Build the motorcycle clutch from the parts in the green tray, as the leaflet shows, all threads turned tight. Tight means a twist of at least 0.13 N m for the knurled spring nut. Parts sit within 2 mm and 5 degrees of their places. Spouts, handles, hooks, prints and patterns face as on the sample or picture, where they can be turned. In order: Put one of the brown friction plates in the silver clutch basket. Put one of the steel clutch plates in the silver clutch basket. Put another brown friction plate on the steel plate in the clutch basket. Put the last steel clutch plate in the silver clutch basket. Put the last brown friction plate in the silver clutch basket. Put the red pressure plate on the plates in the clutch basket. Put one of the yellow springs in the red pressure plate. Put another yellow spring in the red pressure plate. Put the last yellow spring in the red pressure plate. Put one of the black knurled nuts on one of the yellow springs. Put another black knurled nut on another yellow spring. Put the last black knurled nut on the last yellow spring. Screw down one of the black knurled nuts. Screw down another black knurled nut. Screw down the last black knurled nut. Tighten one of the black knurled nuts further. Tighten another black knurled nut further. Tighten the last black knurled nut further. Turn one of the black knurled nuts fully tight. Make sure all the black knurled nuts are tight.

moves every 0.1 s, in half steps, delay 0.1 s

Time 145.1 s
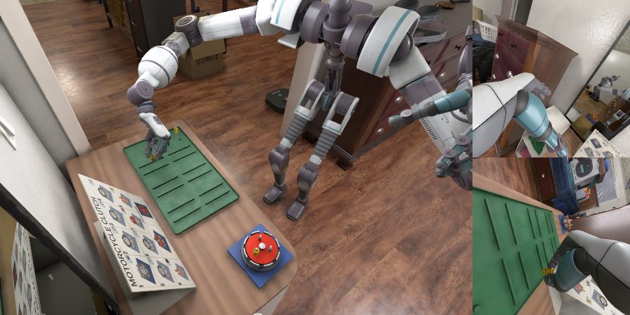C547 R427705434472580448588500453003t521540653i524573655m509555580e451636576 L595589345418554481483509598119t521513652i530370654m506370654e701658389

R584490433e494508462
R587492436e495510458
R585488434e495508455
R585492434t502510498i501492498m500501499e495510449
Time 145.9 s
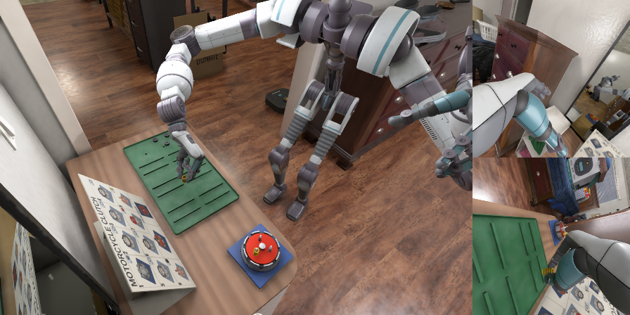C547 R463701405472580448588500453003t521541653i524574655m509556579e449640556 L595589345418554481483509598119t521513652i530370654m506370654e701658389

R584488433e504514430
R585492434e507516428
R585490434e510516427
R585492434e512518424
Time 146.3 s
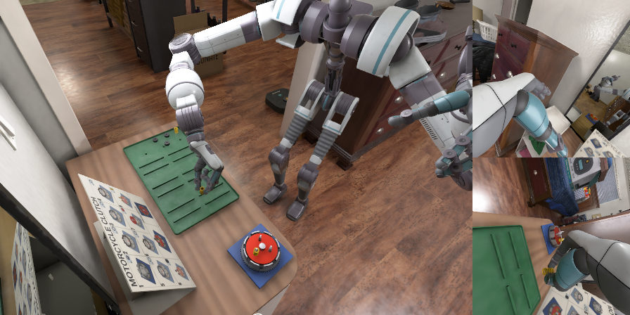C547 R481699391472580448588500453003t521541653i524574655m509556579e449643541 L595589345418554481483509598119t521513652i530370654m506370654e701658389

R585492434e518518421
R584490436500502500500e521518421
R585492434e525518420
R585496434e529520418
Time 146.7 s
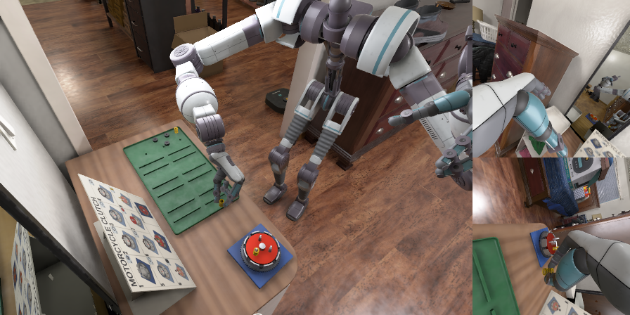C547 R499697377472581448588500452003t521541653i524574655m509556579e453647524 L595589345418554481483509598119t521513652i530370654m506370654e701657389

R585494434e535518418
R584498436e539520419
R584500436e542520419
R584502436497500500500e545518422
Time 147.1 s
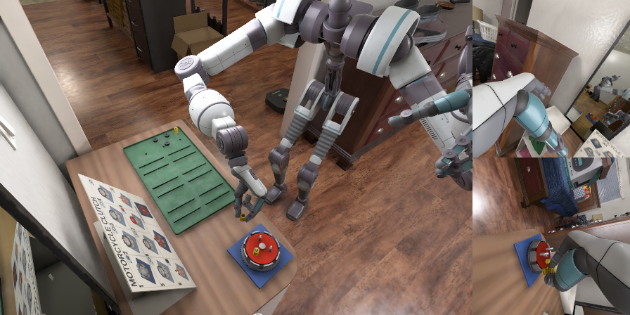C547 R519697361472581448588500452003t521541653i524574655m509556579e463652501 L595589345418554481483509598119t521513652i530370654m506370654e701658389

R570508448
R545518466
R523520483
hold
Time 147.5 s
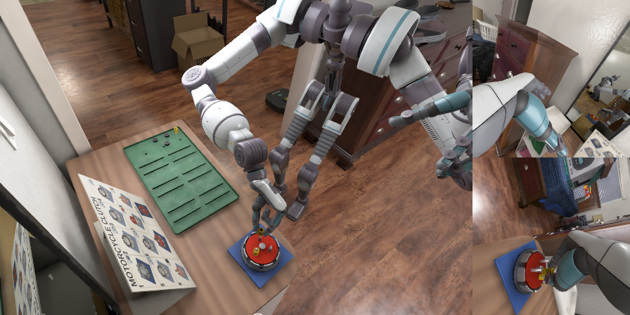C547 R530700353471580448588500452003t521542653i524574655m509556579e469655492 L595589345418554481483509598119t521513652i530370654m506370654e701658389

R500500500
hold
hold
R500510500
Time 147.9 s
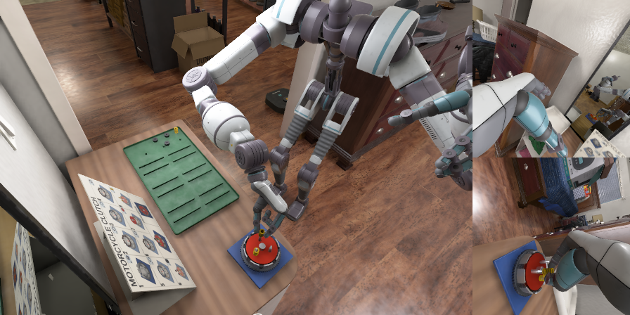C547 R530700352471580447588500452003t521542653i524574655m509556579e470656491 L595589345418554481483509598119t521513652i530370654m506370654e701658389

R501518501
R501524501
R500524500
R500526500
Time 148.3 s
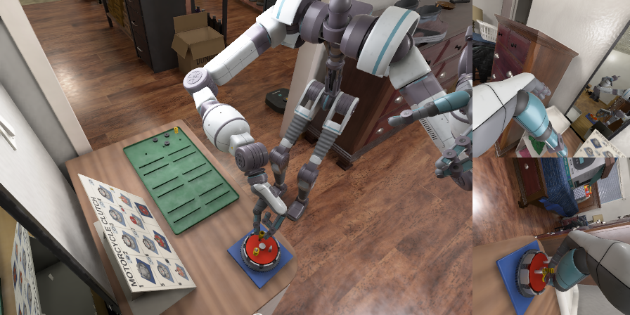C547 R531704353472580447588500452003t521542653i524574655m509556579e471657492 L595589345418554481483509598119t521513652i530370654m506370654e701658389

R499524499
R500522500
R500520500
R500514500
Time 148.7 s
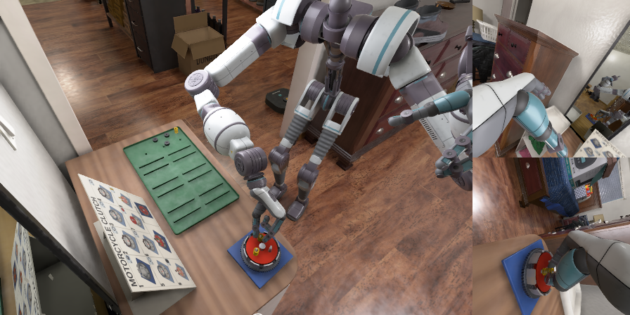C547 R530709352471580447588500452003t521541653i524574655m509556579e472659492 L595589345418554481483509598119t521513652i530370654m506370654e701658389

hold
R500500500
hold
Rt502507498i501493498
Rt500502499i500498499
Rt500499500i500501500
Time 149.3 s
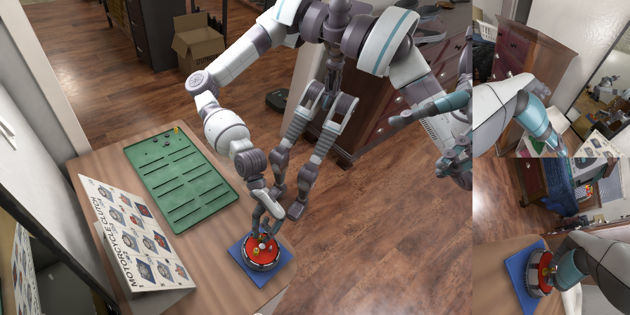C547 R530710352472580447588500452003t521541653i524574655m509556579e472660492 L595589345418554481483509598119t521513652i530370654m506370654e701658389

hold
Rt500499500i500501500
Rt500499500i500501500
Rt500497500i499503500
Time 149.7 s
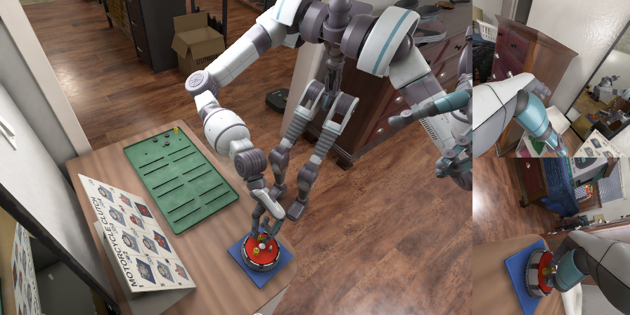C547 R530710352472580447588500452006t521539653i524575655m509556579e472660492 L595589345418554481483509598119t521513652i530370654m506370654e701658389

Rt500495500i499506500m500498503
Rt500496500i499505500m500499504
Rt501498500m500499510
Rm500501506
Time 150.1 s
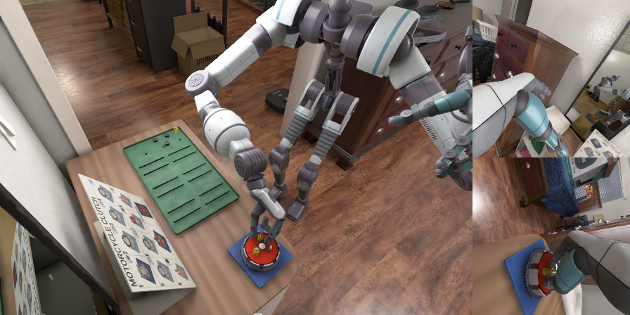C547 R530710352472580447588500452012t521535653i523581655m509555582e472660492 L595589345418554481483509598119t521513652i530370654m506370654e701658389

Rt500501500m500500504
R500498500m499500503
R500484500m499500503
R497466503500502500500
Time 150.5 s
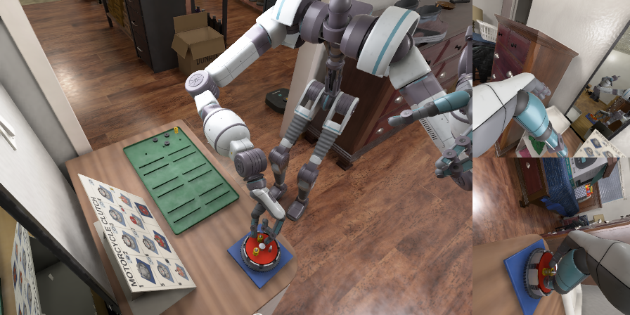C547 R530709352471580447588500452012t521536653i523581655m509555588e472660492 L595589345418554481483509598119t521513652i530370654m506370654e701658389

R487444520500506500500m500500503
R476436541500510500500
R459452565500516500500m500500502
R448482583501522499500m500500502e462502579
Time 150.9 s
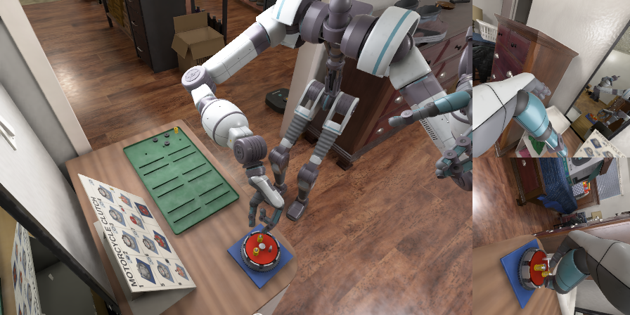C547 R525697361468580449584500446012t521536653i523581655m508555592e466657499 L595589345418554481483509598119t521513652i530370654m506370654e701658389

R440502592501524499500m500500501
R440508592501524499500
R442508593501524499500
R442506593501524501500
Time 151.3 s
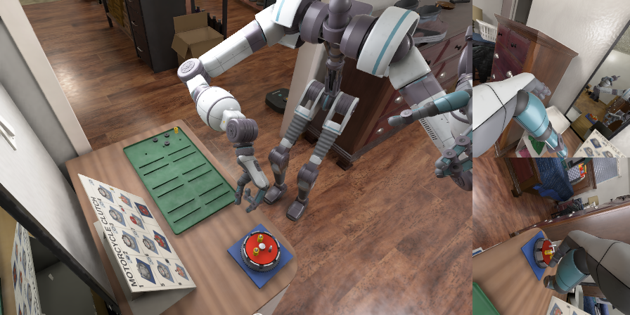C547 R514698378461581455575499434012t521536653i523581655m508554593e461659515 L595589345418554481483509598119t521513652i530370654m506370654e701658389

R441506590501524501500
R441506590501524499500
R440506592501524499500e487490597
R440506592500524500500
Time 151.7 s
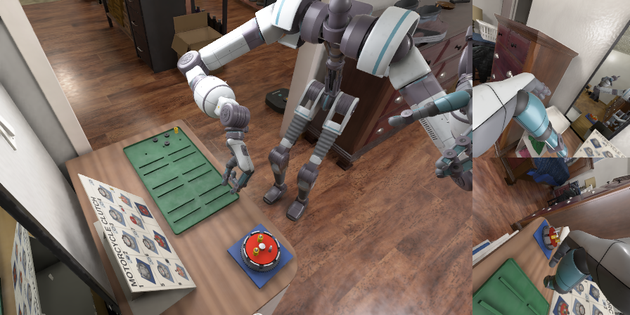C547 R501699398455581463562499421012t521536653i523581655m508554593e458661536 L595589345418554481483509598119t521513652i530370654m506370654e701658389

R441506590501524501500
R441506590503524500500
R439504590501524499500
R439504590501524499500
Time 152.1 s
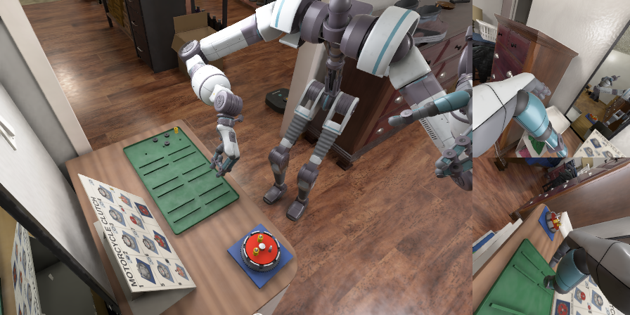C547 R486700421449582473545499411012t521536653i523581655m508554593e456656562 L595589345418554481483509598119t521513652i530370654m506370654e700658390

R440506592501524501500e500462592
R441506590501524501500
R441506590501524499500
R441504590501524499500
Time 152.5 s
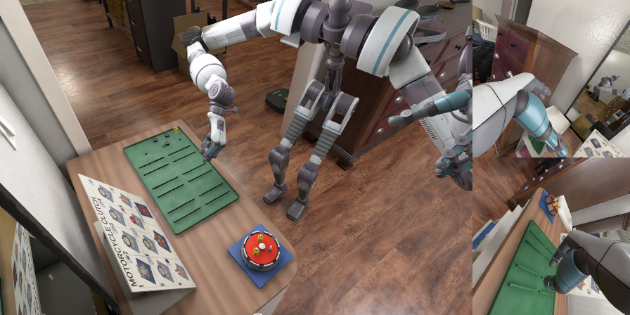C547 R475701438446582481531499405012t521536653i523581655m508554593e456650577 L595589345418554481483509598119t521513652i530370654m506370654e700658389

R439504590500524500500
R439504590500524500500
R439506590503524500500
R440506592503524500500
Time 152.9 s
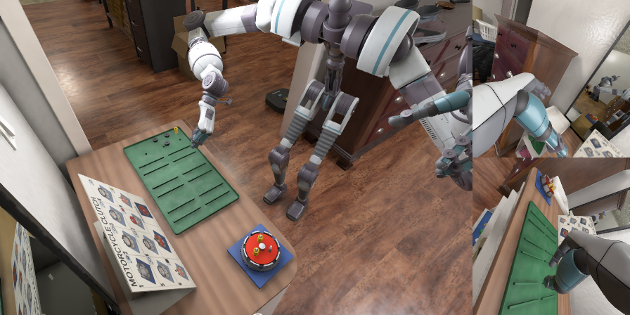C547 R460702461444583493512499401012t521536653i523581655m508554593e459635600 L595589345418554481483509598119t521513652i530370654m506370654e701658389

R439504590500524500500
R441504590501524499500
R440506592501524499500
R440510589501524499500
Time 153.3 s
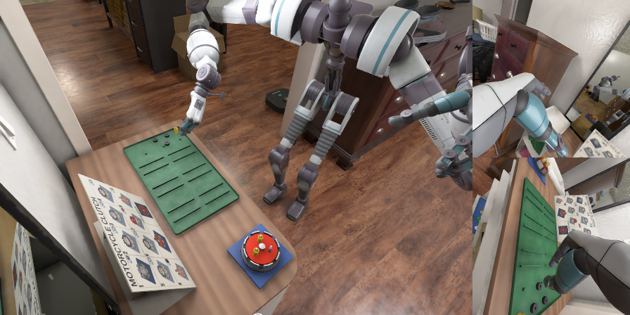C547 R449703478444583502496499400012t521536653i523581655m508554593e462622610 L595589345418554481483509598119t521513652i530370654m506370654e701658389

R443526583503522500500
R451542571501520501500
R465550550500516500500
R483546525500510500500
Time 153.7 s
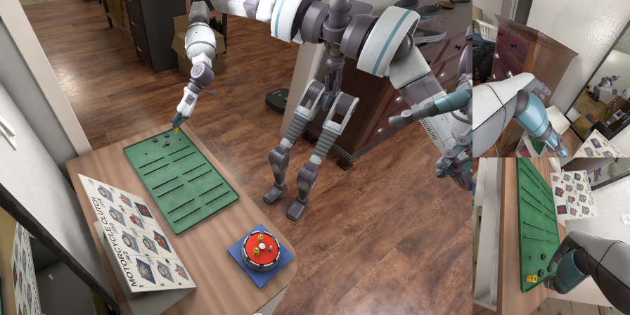C547 R438709495445583510481500402012t521536653i523581655m508554593e465609617 L595589345418554481483509598119t521513652i530370654m506370654e701658389

R495528509
R500510503
hold
hold
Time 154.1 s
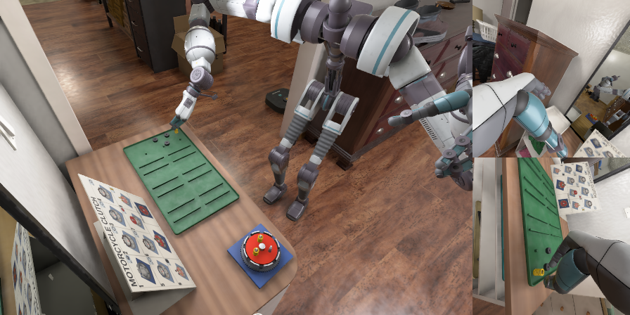C547 R436714498446583512478500402012t521536653i523581655m508554593e465611617 L595589345418554481483509598119t521513652i530370654m506370654e701658389

R500510500
R500522500
R500530500
R500528500
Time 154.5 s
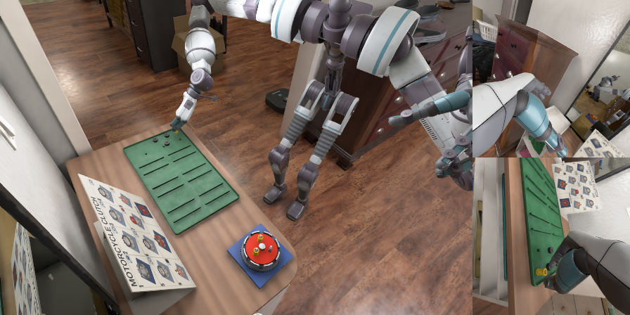C547 R436717498446583512478500402012t521536653i523581655m508554593e465613616 L595589345418554481483509598119t521513652i530370654m506370654e701658389

R501522499
R500516500
R500508500
hold
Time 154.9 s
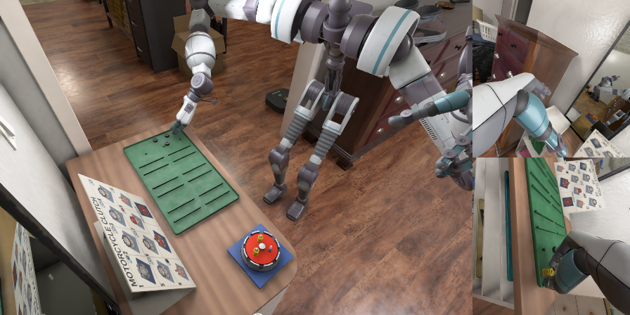C547 R436722498446583512478500402012t521536653i523581655m508554593e465616616 L595589345418554481483509598119t521513652i530370654m506370654e701658389

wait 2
Rt500504500i501495500
Rt500505500i501493500
Rt500505500
Rt500505500i501493500
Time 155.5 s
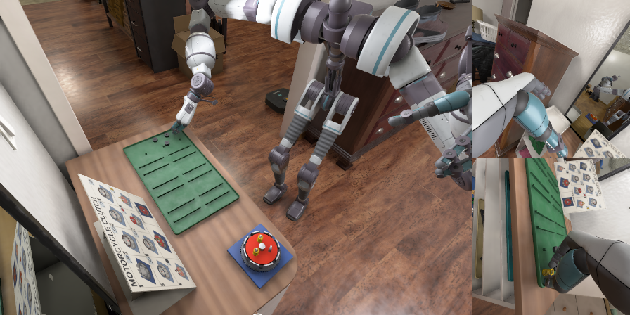C547 R436722498446583512478500402007t521538653i524578655m508554593e465616615 L595589345418554481483509598119t521513652i530370654m506370654e701658389

Rt500500499i500498500
Rt501503499i501495499m500500499
Rt501507498i501492497m500500496
Rt501510497i501491496
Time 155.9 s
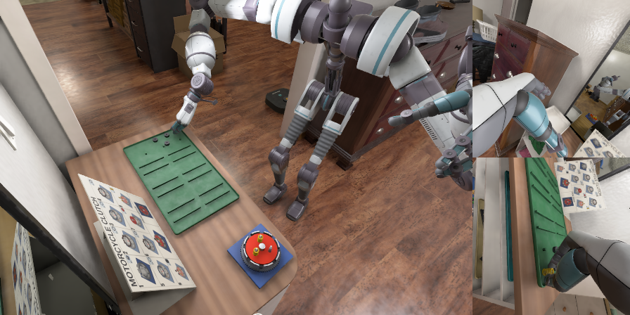C547 R436721498446583512478500402004t521539653i524574656m508555593e465616615 L595589345418554481483509598119t521513652i530370654m506370654e701658389

Rm500500496
Rt501511497i501491497m500500496
Rm500500496
Rm500500496
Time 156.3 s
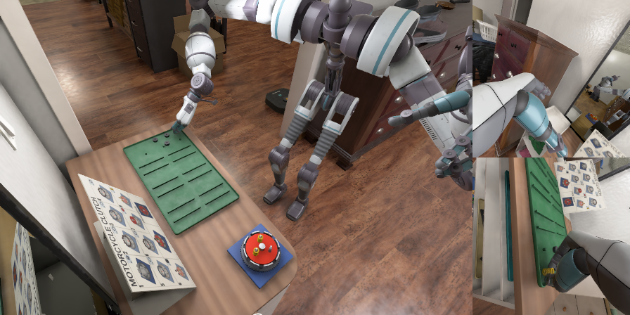C547 R436721498446583512478500402002t521541653i524573654m509555588e465616616 L595589345418554481483509598119t521513652i530370654m506370654e701658389

hold
R500494500t502509498m500500496
R501484499
R505462491500498500500
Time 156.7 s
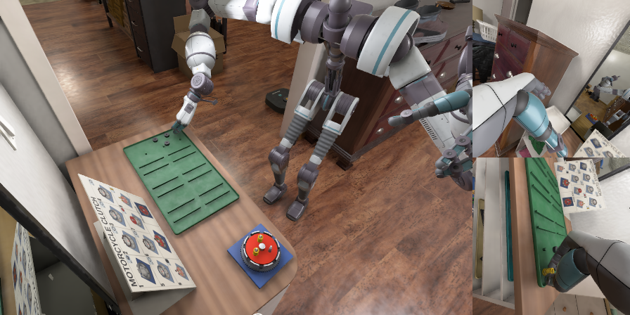C547 R436721498446583512478500402002t521541653i524573655m509555584e465616616 L595589345418554481483509598119t521513652i530370654m506370654e701658389

R512440481500496500500m500501497
R528434461500494500500
R543450436500492500500e488528478
R555470417501492499500
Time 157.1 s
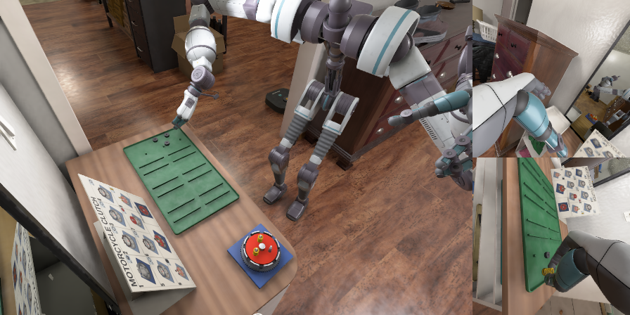C547 R439710493445583511481500402003t521541653i524573655m509556580e465613616 L595589345418554481483509598119t521513652i530370654m506370654e701658389

R558484407500492500500
R561492407500492500500
R563492408500490500500
R563490408500490500500
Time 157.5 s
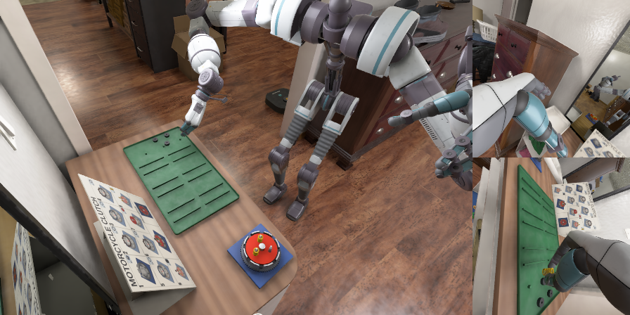C547 R452706474445583507487500401003t521541653i524573655m509556579e461629605 L595589345418554481483509598119t521513652i530370654m506370654e701658389

R561492407500490500500e488582413
R561492407500490500500e491576407
R560492408499490501500e496572404
R561492410499492501500e502568401
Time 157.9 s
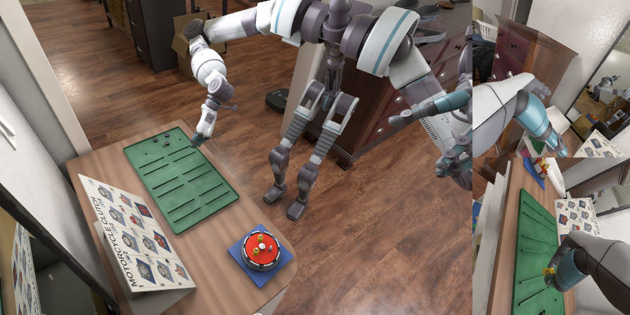C547 R467704452445583503495500400003t521541653i524573655m509556579e458651582 L595589345418554481482509598119t521513652i530370654m506370654e701658389

R561492410500492500500
R563490408500490500500
R561492407500490500500
R560492408499490499500e514542393
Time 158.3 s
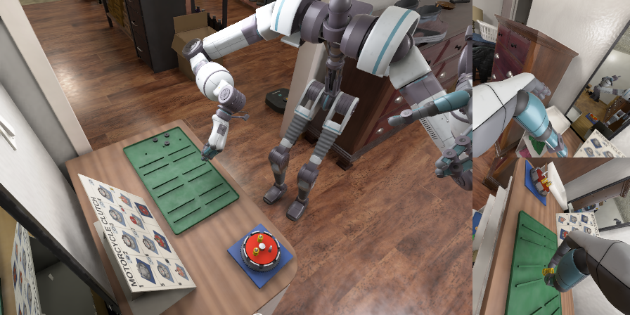C547 R478702435444583500501501400003t521541653i524573655m509556579e460661565 L595589345418554481483509598119t521513652i530370654m506370654e701658389

R561492410499490499500e517534393
R561490410499490501500e520530393
R563492408499492501500e524524394
R561492407499492499500
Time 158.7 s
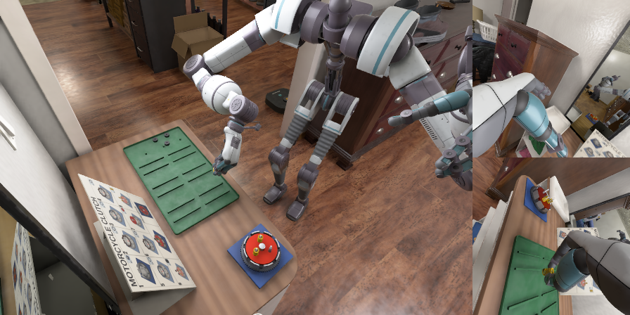C547 R491701415445583496507501400003t521541653i524573655m509556579e463670541 L595589345418554480482509598119t521513652i530370654m506370654e701658389

R560490408499490499500
R561492410500490500500
R560490408500490500500e533506400
R560490408499490499500e534500404
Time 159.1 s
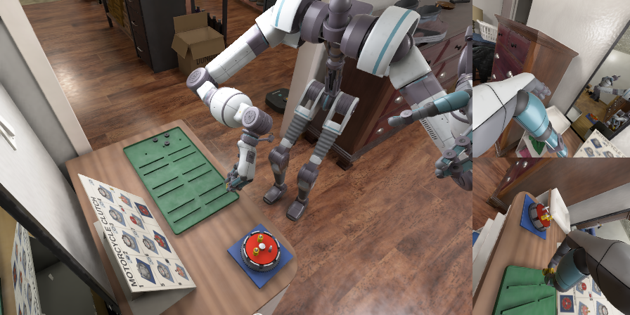C547 R506698392445583493514501401003t521541653i524573655m509556579e472674513 L595589345418554481483509598119t521513652i530370654m506370654e701658389

R561492410497490500500e537498409
R561492410497490500500e543496412
R561494410499490499500e546494412
R563496408499490499500e549492414
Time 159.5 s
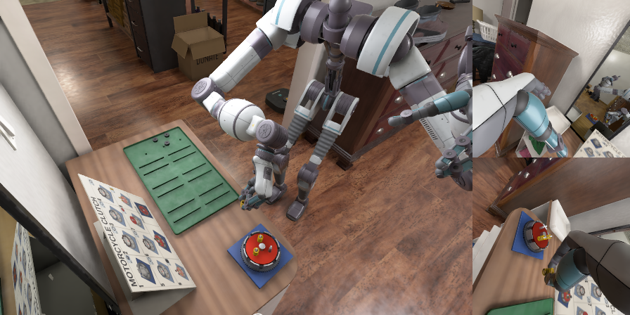C547 R517697375446583489520500402003t521541653i524573655m509556579e478673499 L595589345418554481482509598119t521513652i530370654m506370654e701658389

R561498407500490500500e552490417
R560500408499490499500e553486421
R560502411497492500500e554486427
R549510426497494500500
